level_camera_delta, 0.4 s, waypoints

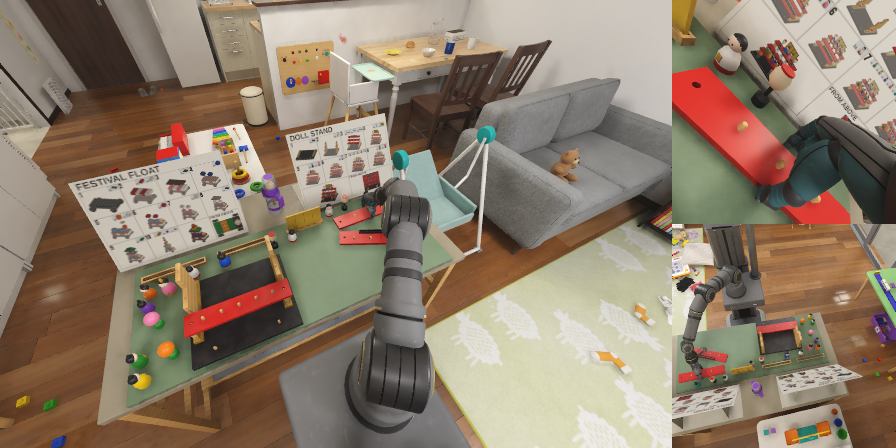R 126 707 699, 0 100 0, -43 0 90, 33, tips 13 9 105, 13 73 106, 5 36 57. Base. Camera 729, 0 74 67, 100 0 0

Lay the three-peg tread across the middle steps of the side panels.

R499476499501500499485t501515498i501483499m500500497 B500500500
